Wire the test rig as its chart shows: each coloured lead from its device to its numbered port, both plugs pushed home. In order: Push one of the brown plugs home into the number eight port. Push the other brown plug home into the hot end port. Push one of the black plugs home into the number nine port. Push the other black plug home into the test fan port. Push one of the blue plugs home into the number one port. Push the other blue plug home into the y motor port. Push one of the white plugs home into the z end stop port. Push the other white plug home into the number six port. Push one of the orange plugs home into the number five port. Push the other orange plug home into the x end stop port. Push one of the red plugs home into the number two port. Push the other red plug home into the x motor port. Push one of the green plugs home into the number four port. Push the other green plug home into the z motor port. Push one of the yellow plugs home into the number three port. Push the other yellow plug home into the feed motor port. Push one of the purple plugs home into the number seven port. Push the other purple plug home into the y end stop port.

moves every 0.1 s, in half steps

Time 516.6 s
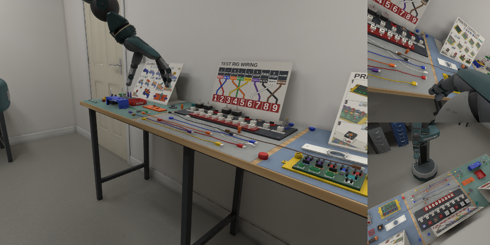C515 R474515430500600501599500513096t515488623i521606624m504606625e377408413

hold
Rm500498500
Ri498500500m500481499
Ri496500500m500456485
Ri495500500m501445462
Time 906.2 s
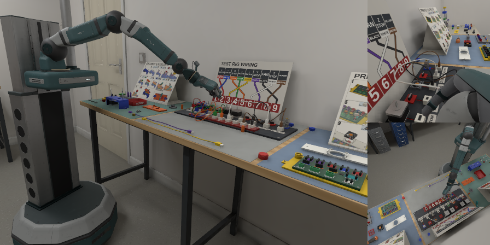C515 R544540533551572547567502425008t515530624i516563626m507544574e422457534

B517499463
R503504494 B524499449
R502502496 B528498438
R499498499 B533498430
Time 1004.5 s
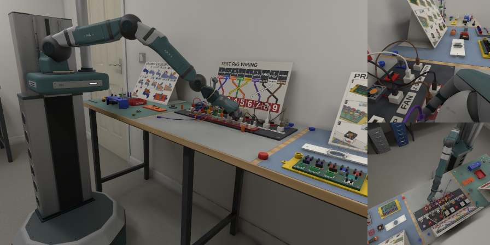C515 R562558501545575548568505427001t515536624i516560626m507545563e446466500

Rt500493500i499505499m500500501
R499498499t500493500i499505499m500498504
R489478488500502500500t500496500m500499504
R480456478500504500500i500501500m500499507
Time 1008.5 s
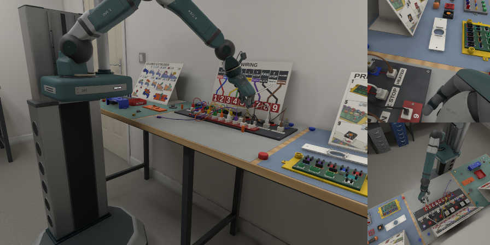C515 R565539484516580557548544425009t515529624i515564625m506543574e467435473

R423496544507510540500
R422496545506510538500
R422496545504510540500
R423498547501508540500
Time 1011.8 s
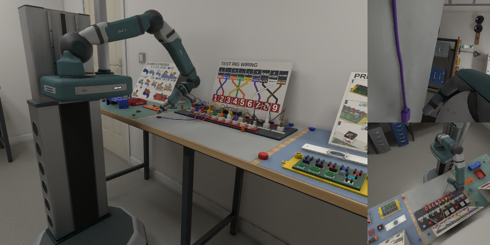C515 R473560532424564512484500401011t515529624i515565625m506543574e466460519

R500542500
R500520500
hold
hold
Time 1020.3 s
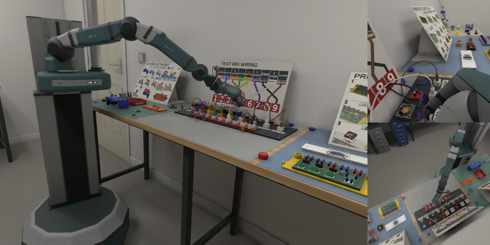C515 R569546515554569548567500425000t515537624i516558626m506545563e442466516

R530548488495498486500
R514528492
Rt501513496i502485495
Rt501509498i502489497
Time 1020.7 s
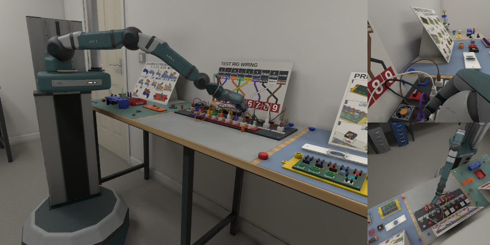C515 R572551514557568547567496426000t515536624i516558626m506545563e444476515

Rt501508498i502491497
Rm500500501
R500500500i501490497
R500502503
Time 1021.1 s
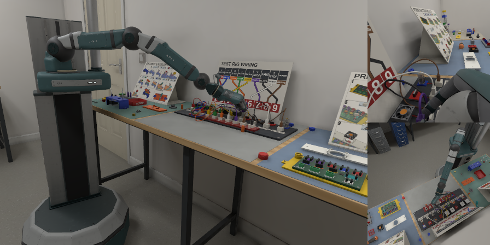C515 R572551513557568547567496426001t515536625i516558626m506545564e444476515

R500510511500498503500
R501520518498496504500
R501526516498496504500
R500528508
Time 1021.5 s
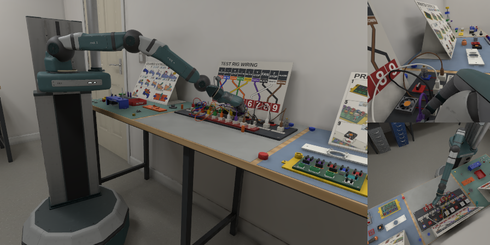C515 R572555516554569548568497427001t515536625i516558626m506545564e445479516

R498518504
hold
hold
hold
R501504499
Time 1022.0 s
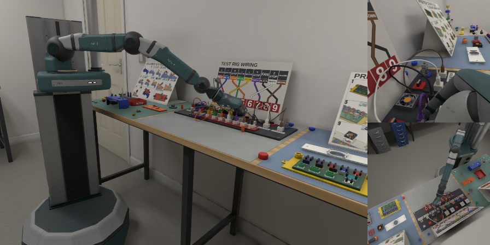C515 R572557517554569548568497427001t515536625i516558626m506545564e445481516

R501508499
R499510499
R497508500
R499508501t501510497
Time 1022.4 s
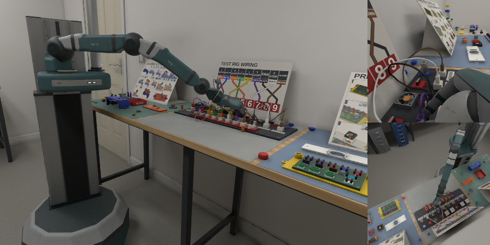C515 R572558516554569548568497427001t515536625i516558626m506545564e445482516

Rt501511497i502488496
Rt500513496i502487495
Rt501514496i503485495m500500499
Rt501516495i503483494
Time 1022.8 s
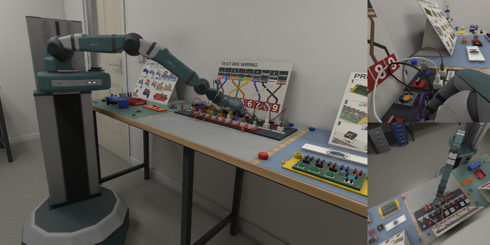C515 R572558516554569548568497427000t516536625i516557626m506545564e445482516

R503506503t502524490i504476489
R505510506500498500500t503529487i505471486
R504512507
R503512506
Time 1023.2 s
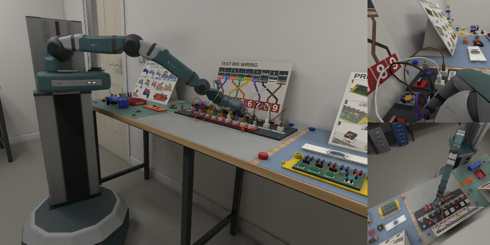C515 R573558517554569548569496427000t516537625i516557626m506545563e445484516

R499514501i505471486
R494516497
R493516495
hold
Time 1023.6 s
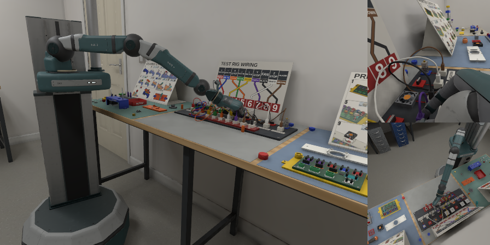C515 R572559517555569548568496427000t516537625i516557626m506545563e445483516

R501516504
R505516509
R505518509
hold
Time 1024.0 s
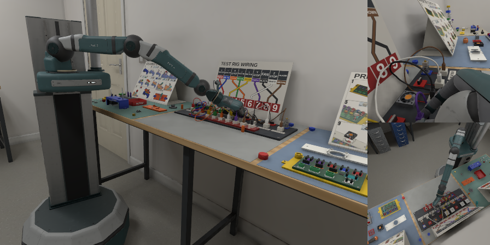C515 R573559517555569548569496427000t516537625i516557626m506545563e445485516

R496520501
R493516498
R493516498
hold
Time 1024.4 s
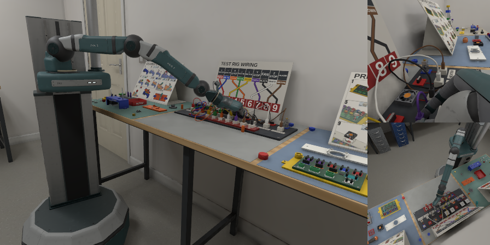C515 R572560517555569548568496427000t517537624i516557626m506545563e445484516

R497516503
R498518504
hold
R498518504
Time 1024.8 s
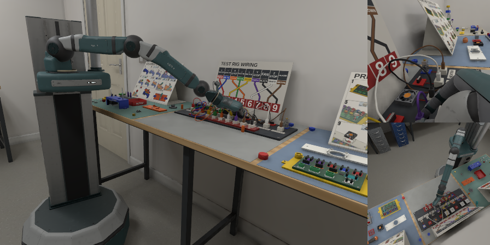C515 R572560517555569548568496427000t517537624i516557626m506545563e445485516

R501512504
R503506503
R503504503
hold
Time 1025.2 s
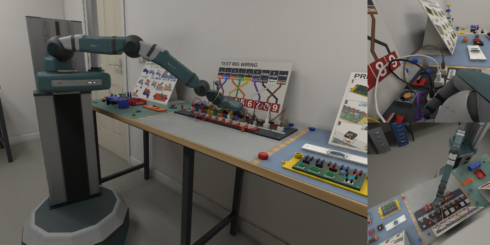C515 R572560517554569548569496427000t516537625i516557626m506545563e445484516

hold
R501502501t502527488i505472486
R501500501t501517493i503482492m500500502
Rt500502498i500497497m500499504
Rt500494500i499506499m500499510
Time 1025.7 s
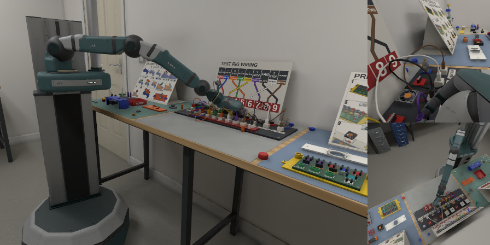C515 R572560517554569548569497427000t515536624i516558626m506544565e445484516

Rt500493500i499507500
R497496500500500500500t500492500i499507500
R486476488500502500500m500500502
R475454479t500494501i499505501m500500502
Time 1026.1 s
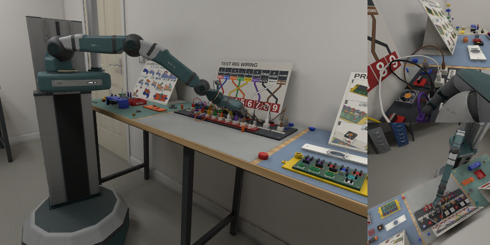C515 R572558517554569548568497427008t515530624i515563625m506544573e445482516

R471430475500504500500t500498501
R473422479t500507499i501495499m500500499
R481428485500502500500t501515496i502487496m500500497
R486444488t499500500i500499500m499500500
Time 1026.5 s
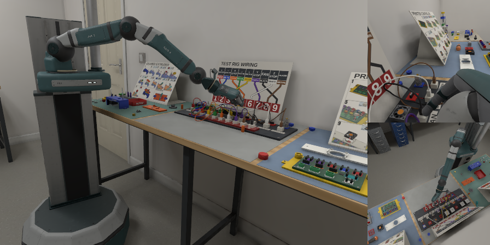C515 R566544512556569546567496426002t516535623i516560624m507544573e442465514

R495470494t499495501m500500502
R499488499m500500502
Rt500497501
R499500501500500500500
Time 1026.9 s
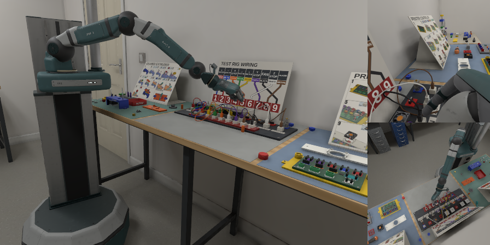C515 R566540511556569546566496425008t515530624i515564625m506544574e441461514

hold
hold
R499476499
R496450496
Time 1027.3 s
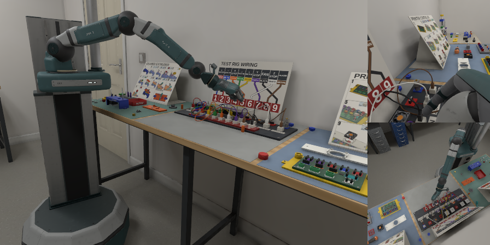C515 R566539511556569546566496425009t515530624i515564625m506544574e440460514

R485428484500502500500
R470426471500504500500
R451442453500508500500
R436462439500510500500
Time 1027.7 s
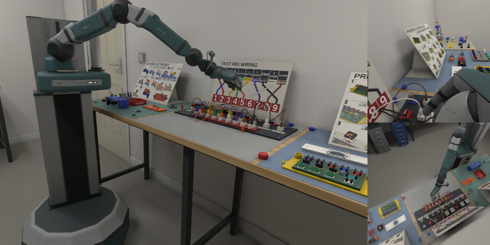C515 R560525506557569544564496423009t515530624i515564625m506544574e434448512

R429476432500512500500
R426484432501512501500
R430486436500512503500
R439488442499510501500
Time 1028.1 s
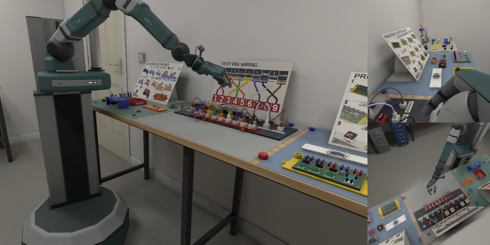C515 R546521492561569539557497418009t515530624i515564625m506544574e426436508

R452490451500508500500
R465494465500506500500
R481496479500504500500
hold
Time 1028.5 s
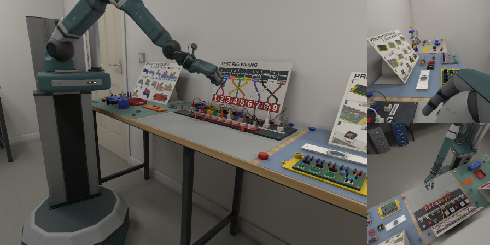C515 R538519484563569536553496415009t515530624i515564625m506544574e421432506

R499500499
hold
Rt500494500i499506500
Rt500482500i499518500
Rt500472500i499528500
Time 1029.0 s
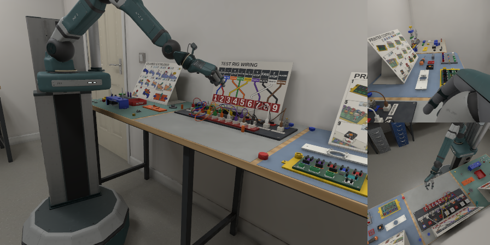C515 R538519484562569536553496415018t515524625i515570626m506544574e421432506

Rt500466499i500534498
R500500500t501475499i501525498
Rt500485498
hold
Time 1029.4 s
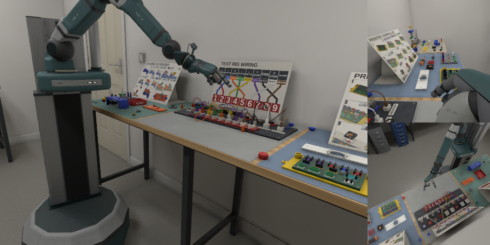C515 R538520484562569536553496415070t515490624i515605624m506544574e421432506

Rt500498499
hold
hold
hold
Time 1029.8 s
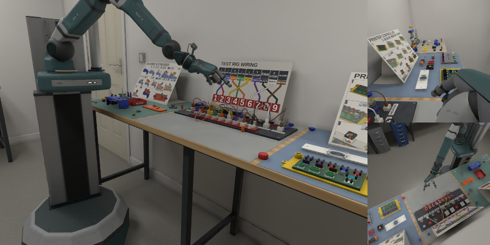C515 R538520484562569536553496415071t515488623i515606624m506544574e421432506

hold
hold
hold
hold
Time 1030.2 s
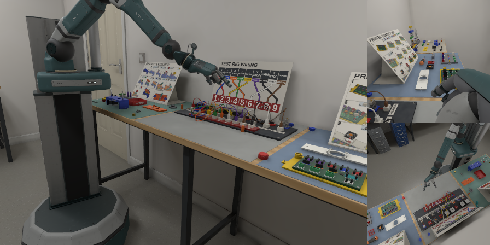C515 R538520484562569536553496415072t515488623i515606624m506544574e421432506

hold
hold
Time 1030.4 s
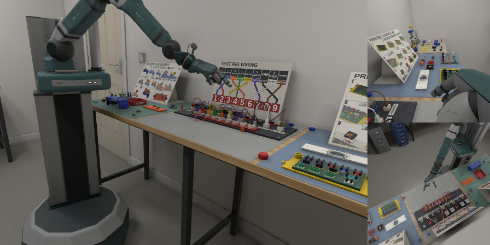C515 R538520484562569536553496415072t515488623i515606624m506544574e421432506

hold
hold
hold
hold
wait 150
done
